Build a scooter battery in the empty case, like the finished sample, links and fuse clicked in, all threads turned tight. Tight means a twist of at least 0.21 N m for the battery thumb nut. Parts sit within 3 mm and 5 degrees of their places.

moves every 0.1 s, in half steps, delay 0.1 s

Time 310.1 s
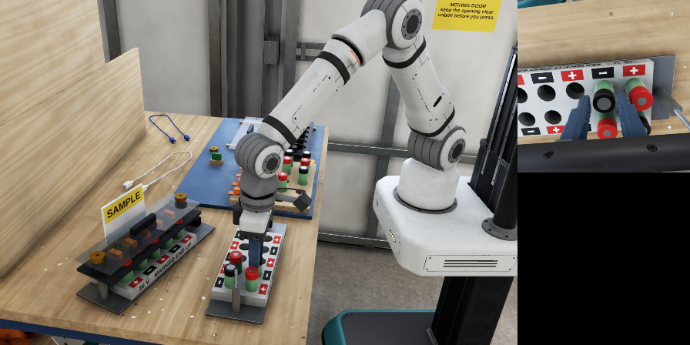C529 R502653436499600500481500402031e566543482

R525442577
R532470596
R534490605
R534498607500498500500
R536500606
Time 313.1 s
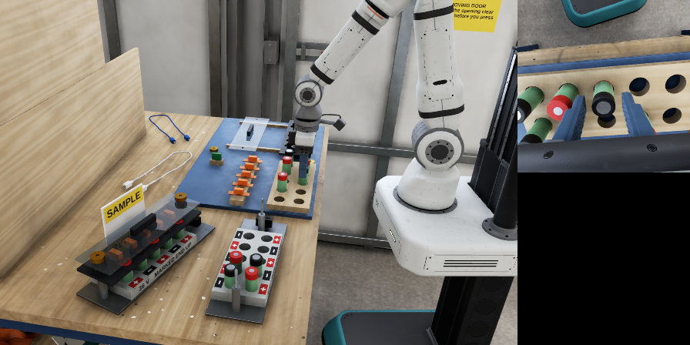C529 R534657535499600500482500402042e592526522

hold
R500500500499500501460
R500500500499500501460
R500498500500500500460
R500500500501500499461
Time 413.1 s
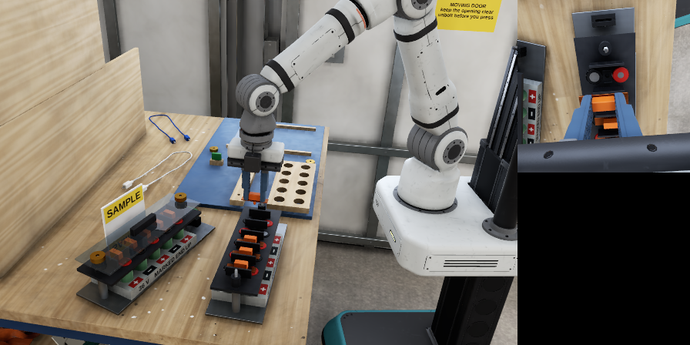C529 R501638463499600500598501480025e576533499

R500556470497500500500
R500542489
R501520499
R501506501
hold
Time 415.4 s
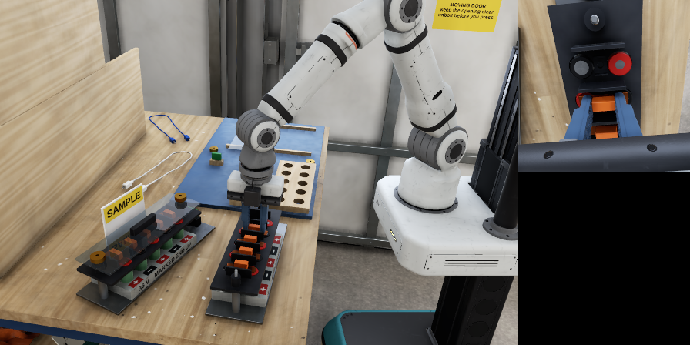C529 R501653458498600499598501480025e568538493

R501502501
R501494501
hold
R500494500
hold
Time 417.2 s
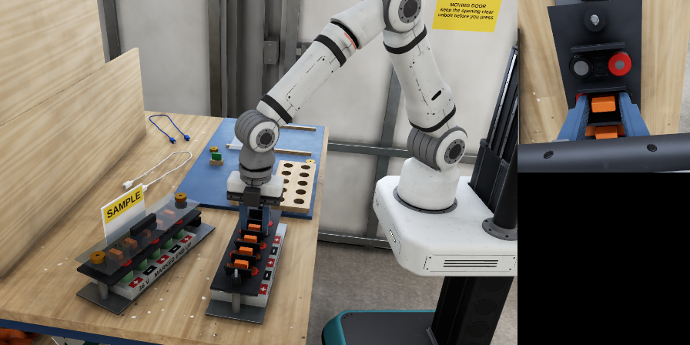C529 R501652458499600500598501480035e568538493

R500438533
R499438558
R498460583
R498488598
R497506603
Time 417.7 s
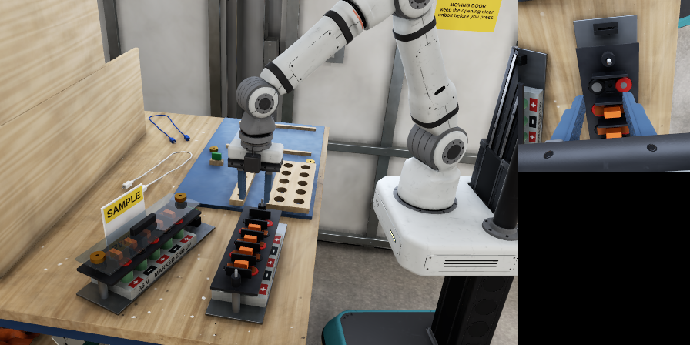C529 R500639472499600499598501480044e575533500

R497510603
R499512605
R499512605
R499510605
R499510605500498500500
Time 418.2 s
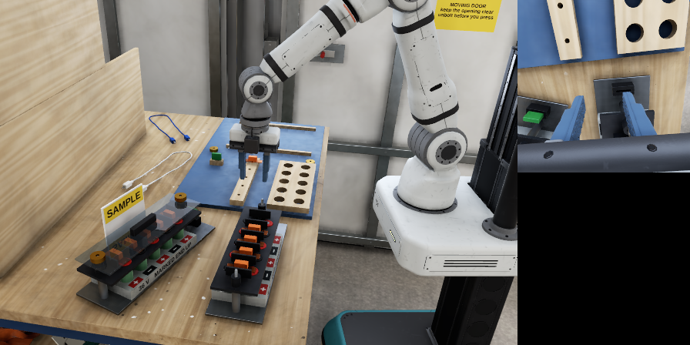C529 R500642500499600499598501480044e577531511

R497510603
R497512603
R497512603503500500500
R499512605
R497510603
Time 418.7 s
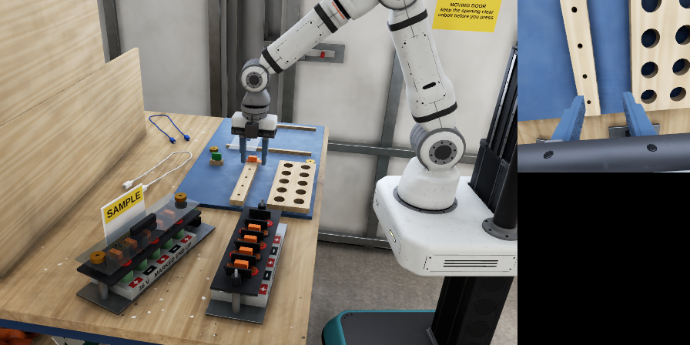C529 R499645529499600499598501481044e575531520

R497510603
R497512603
R497514603501498501500
R498520595
R497524579
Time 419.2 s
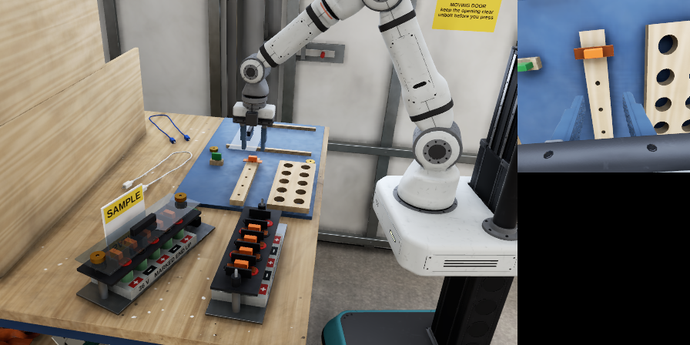C529 R499649557499600500598501482044e571534531

R498526551501500499500
R499524525
R501516510
hold
R500500500
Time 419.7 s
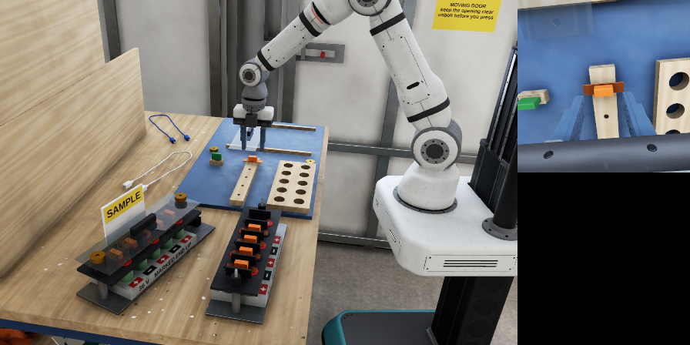C529 R499654566499600500598501482044e567538538

hold
hold
hold
R500520500
R500540500
R500544500
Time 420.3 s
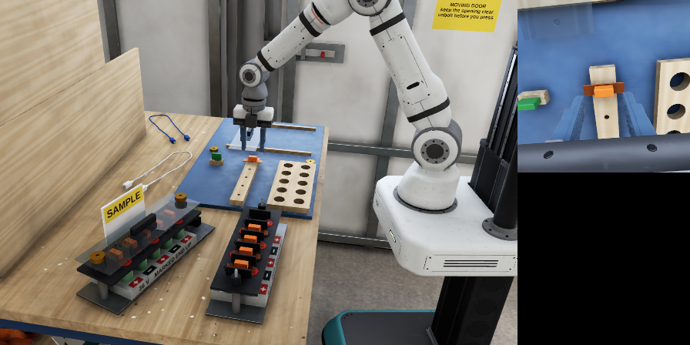C529 R499656566499600500598501482044e566538538

R501534499
R501518499
R500506500
hold
R501500501500500500460
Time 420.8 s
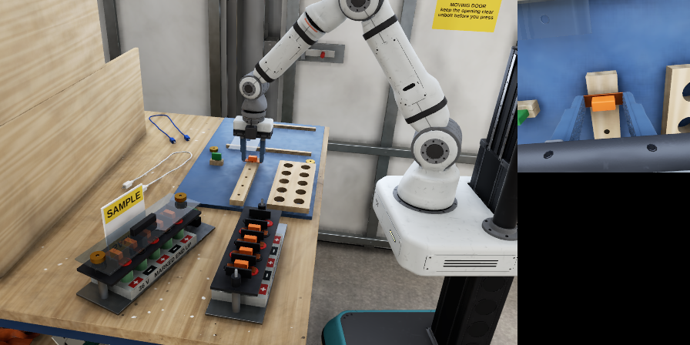C529 R499663566499600500598501482044e562541539

R500500500500500500460
R500500500500500500460
R500498500500500500460
hold
hold
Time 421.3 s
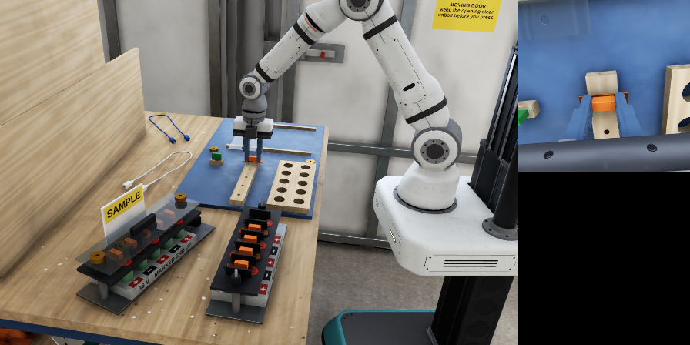C529 R499663566499600500598501482025e562541539

R500500500
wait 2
R500476494
R501450486
R503434462
R504436436
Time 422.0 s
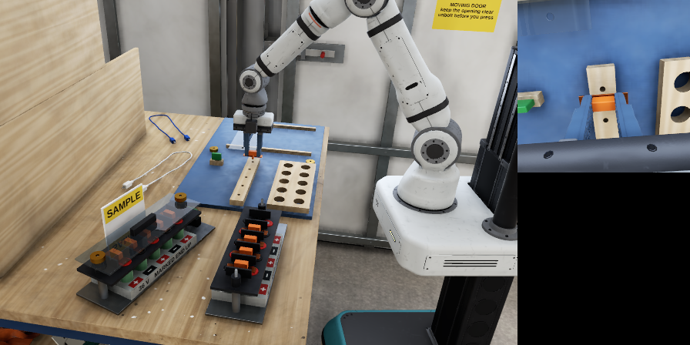C529 R499656564499600500598501482025e565539538

R503450412
R504468398
R506478391
R506480391
R506480391
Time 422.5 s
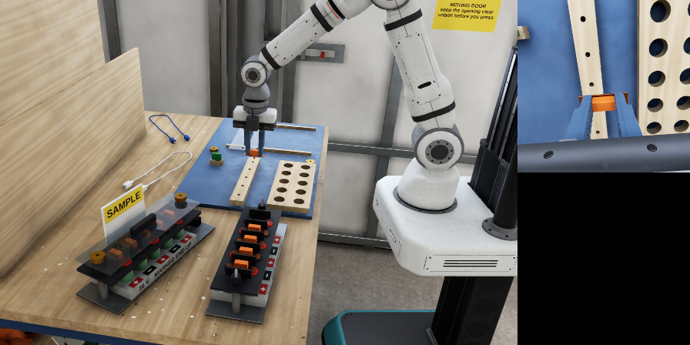C529 R500646539499600501598501482025e574532526

R506480388499502501500
R506480388
R504480390
R503482391499500499500
R504482390
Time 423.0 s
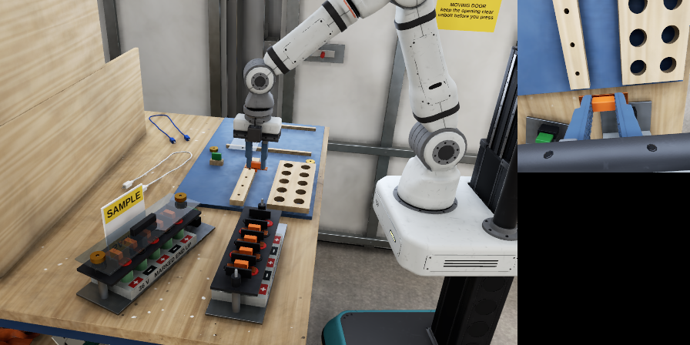C529 R501640509499600501598502481025e579530515

R506480388
R504480390
R504490390
R503502394
R503530415497502500500
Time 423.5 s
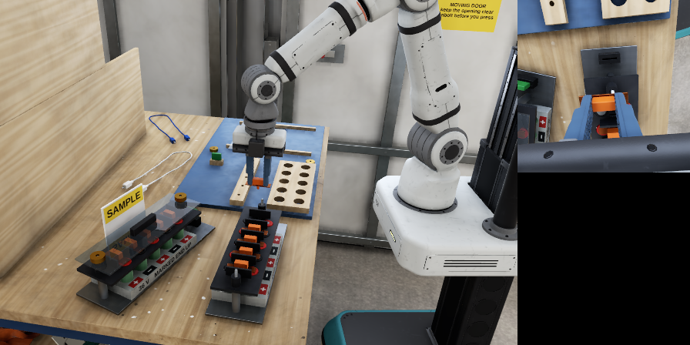C529 R502637479499600500598501481025e580530506

R502556441
R501558469
R499542487500500500500
R501522499
hold
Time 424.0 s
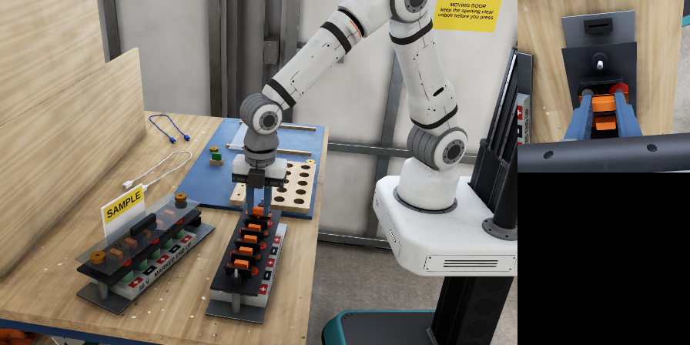C529 R503648468499600500598501481025e573534499

hold
hold
R499506501
R499514501
R500518500
R500516500
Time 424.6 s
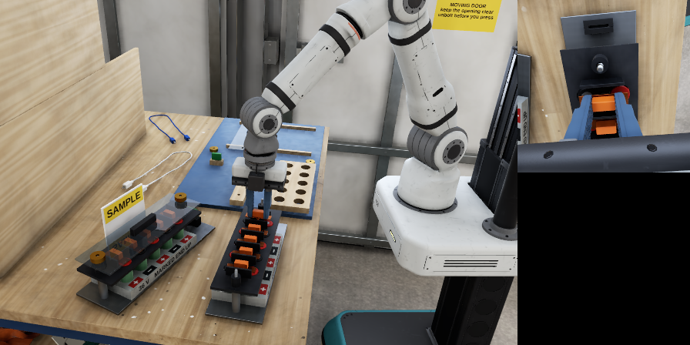C529 R503650468499600500598501481025e572535498

hold
R500502500
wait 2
R500508500
R500516500
R500522500
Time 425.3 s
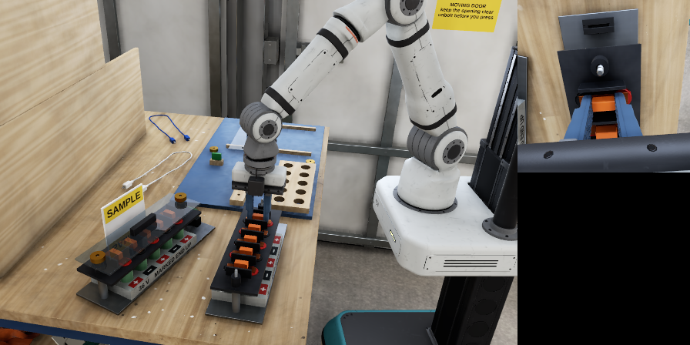C529 R503652468499600500598501481025e570536498

R500528500
R500528500
hold
hold
hold
R500518500
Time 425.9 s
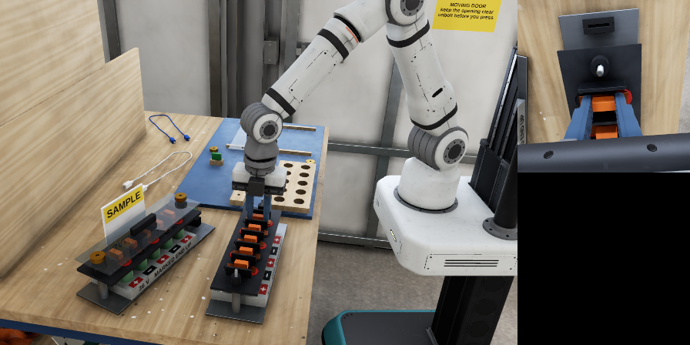C529 R503652468499600500598501481025e570536497

R500510500
R500502500
R500494500
hold
R500494500
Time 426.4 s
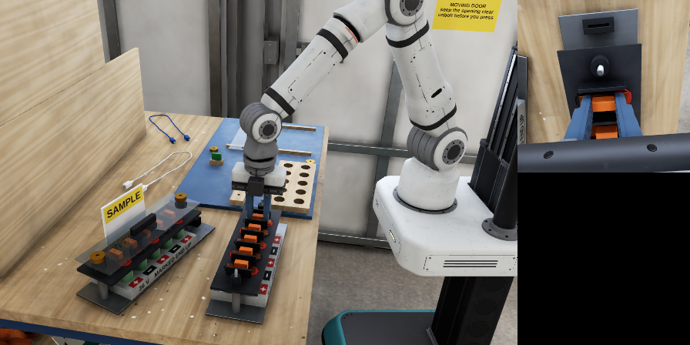C529 R503652468499600500598501481025e571536498

hold
hold
R500502500
R500504500499500501510
R501504501
hold
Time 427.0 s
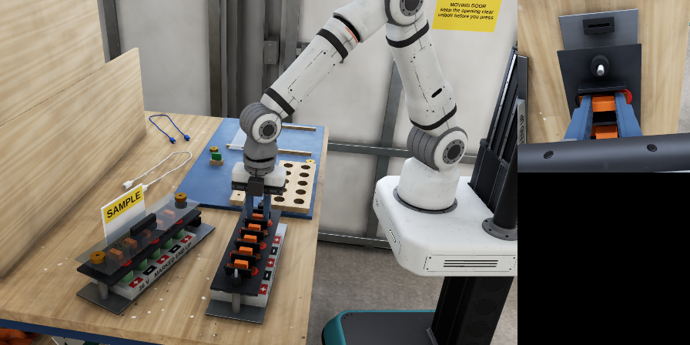C529 R503652468499600500598501481025e570536497

R500500500
hold
hold
hold
R500476503
R500450511
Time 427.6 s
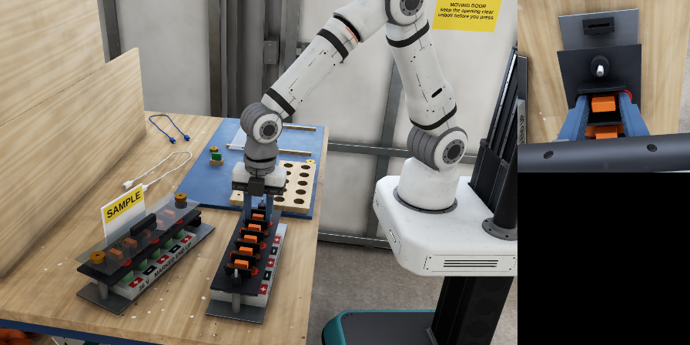C529 R503653468499600500598501481035e570536498

R500434538
R497438568
R496462593
R496488607
R494504612
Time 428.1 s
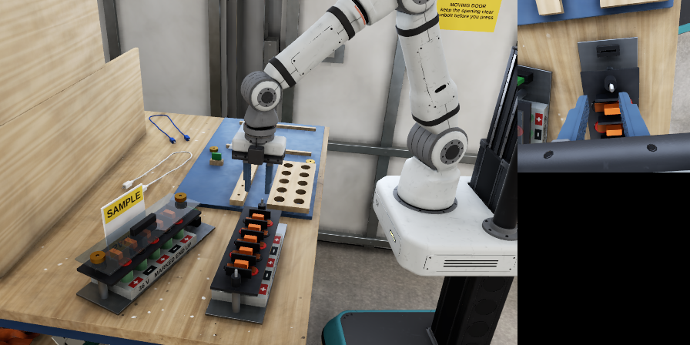C529 R502639481499600499598501481035e578531506

R494508612
R494508612
R496508613
R496510613501498499500
R494510612
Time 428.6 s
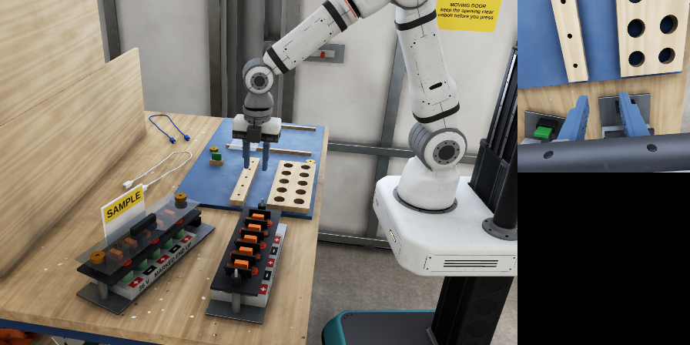C529 R501640512499600499598501481035e579530516

R494508612
R496508613
R496508613
R493508613
R494508612
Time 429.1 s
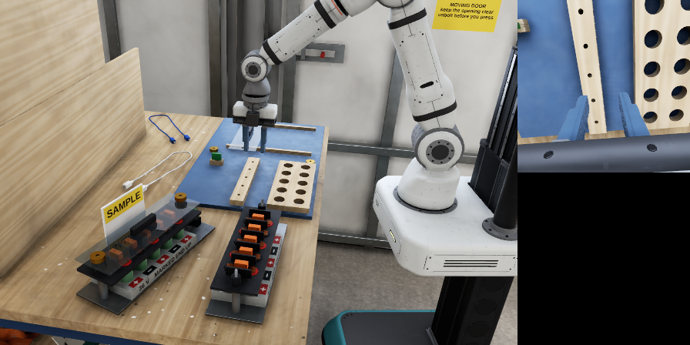C529 R500643542499600499598501481035e576532526

R494510612
R494508612
R493508613
R494508612
R494510612501498501500
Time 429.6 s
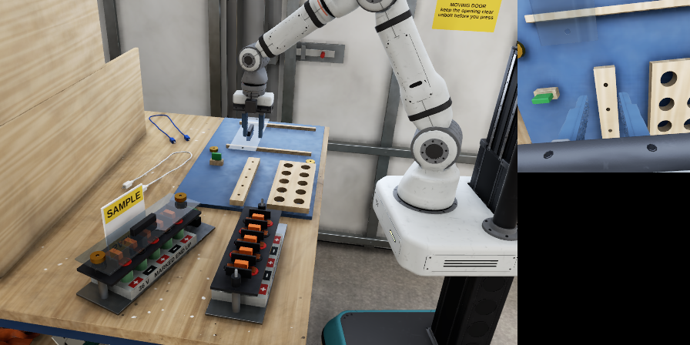C529 R498645572499600500598500481035e570536539

R494508612
R496508613
R494508612
R493510610
R495516603
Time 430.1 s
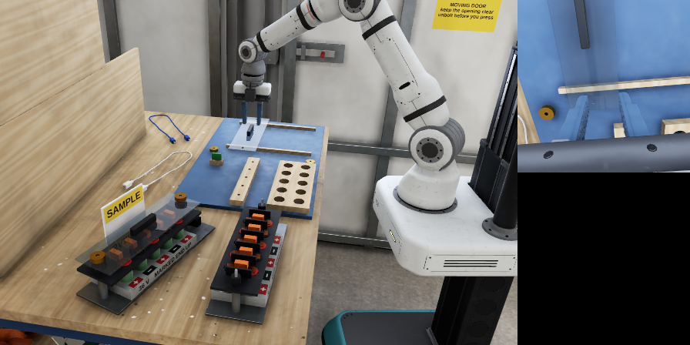C529 R497647603499600500598501482035e565545554

R497522590
R498526562
R497526532
R500516511
hold
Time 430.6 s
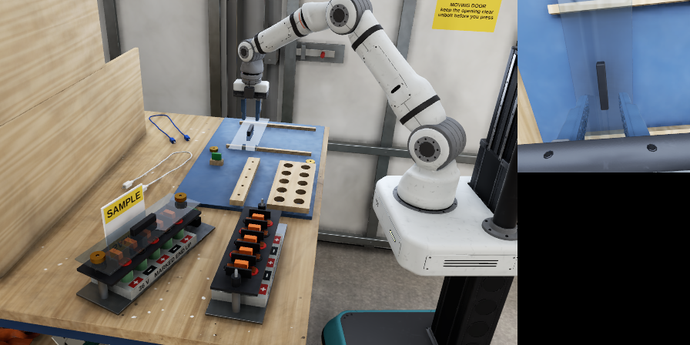C529 R496653623499600500598501482035e560555566

hold
hold
R500514500
R500528500
R500538500
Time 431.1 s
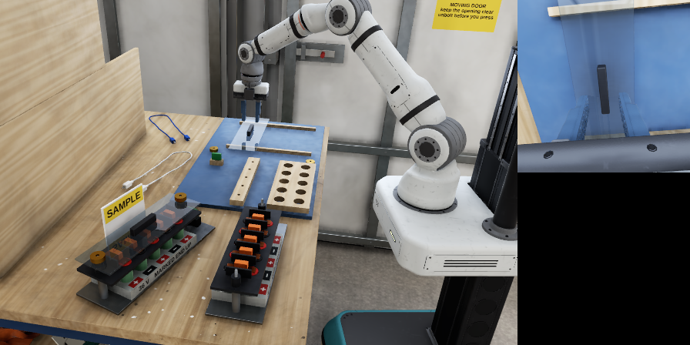C529 R496655623499600501598501482035e560556566

R500538500
R500532500
R500522500
R500512500
hold
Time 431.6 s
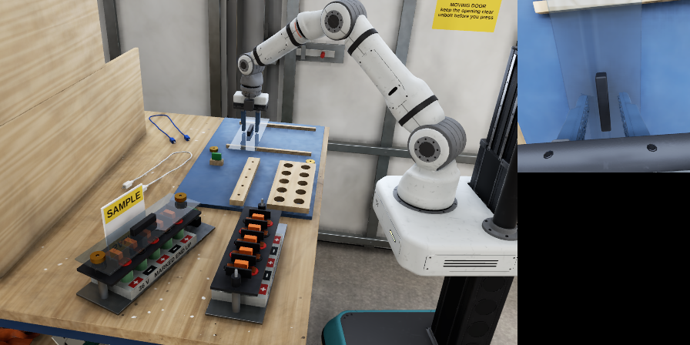C529 R496664623499600500598501482035e558559568

hold
R500498500500500500465
hold
hold
hold
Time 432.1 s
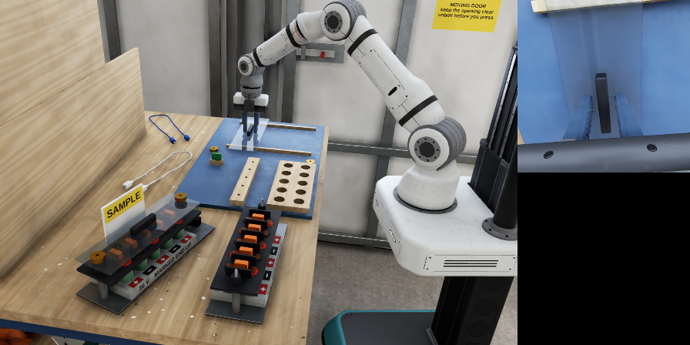C529 R496664623499600500598501482021e557559569

hold
hold
hold
hold
R500478489
R500458473
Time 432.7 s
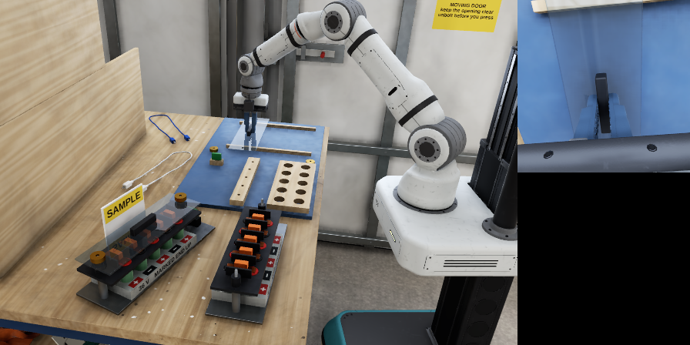C529 R496664623499600500598501482011e557559569

R501450442
R503458415
R503468397
R503476391
R503482391
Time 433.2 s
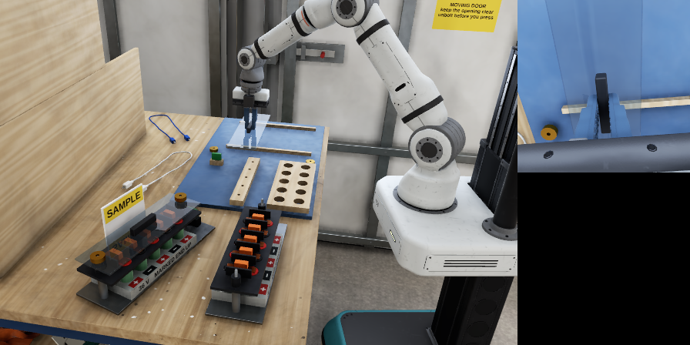C529 R496653603499600501598501482011e562548557

R503482391
R504480390
R504480390
R501482390
R501482390499502499500
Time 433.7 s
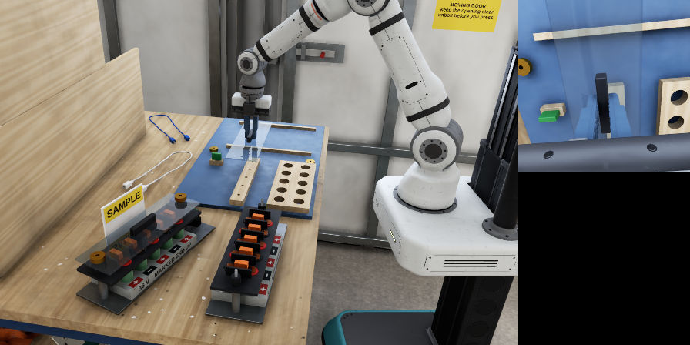C529 R497648573499600501598501482011e567539541

R501482390
R503482391
R503482391
R503482391
R501480390
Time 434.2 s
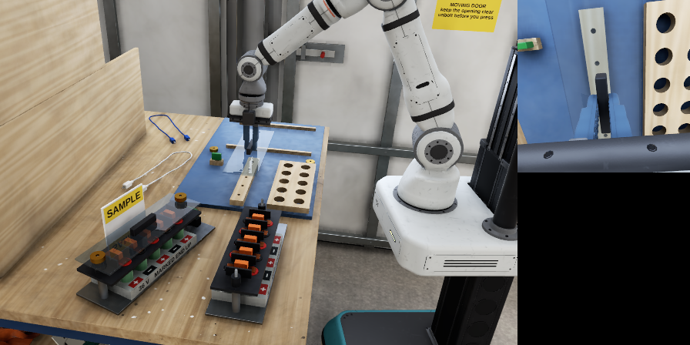C529 R497644544499600501598501481011e573533528

R501480390
R501482390
R501482390
R501482390
R501482390
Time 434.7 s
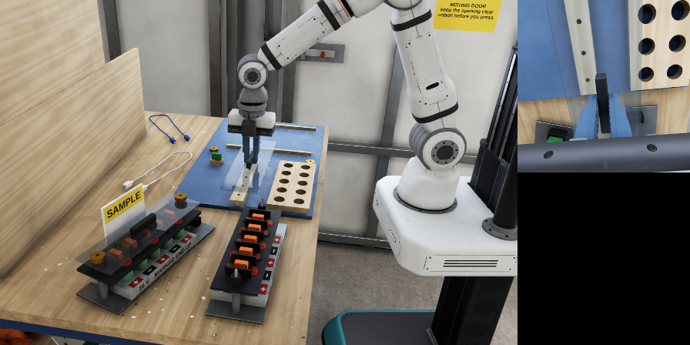C529 R498639514499600500598501481011e577531517

R500482391
R500480391
R501482390
R501482390
R501482390
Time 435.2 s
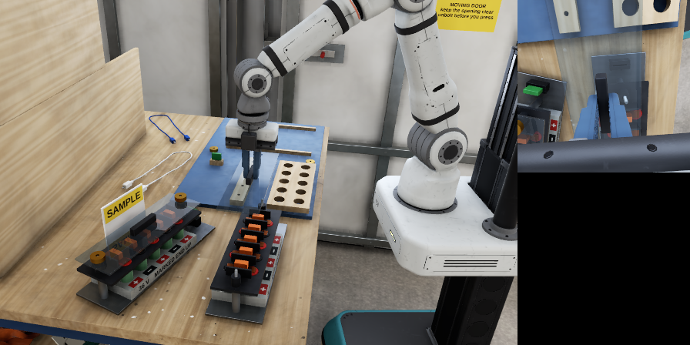C529 R498634484499600500598501481011e578531507

R501482390499502501500
R501486390
R501494392
R501518409
R501544431
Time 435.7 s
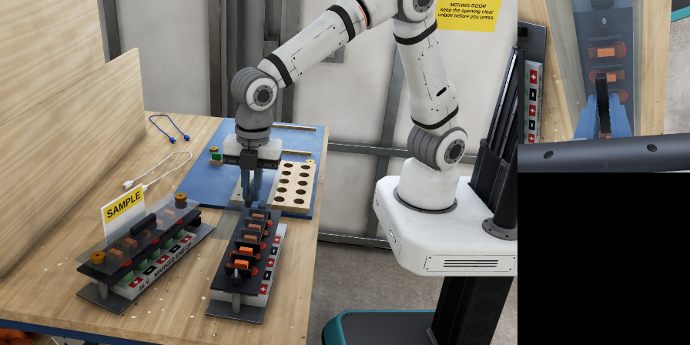C529 R499632455499600500598501481011e575534496

R499548460
R499538484
R501520499
hold
hold
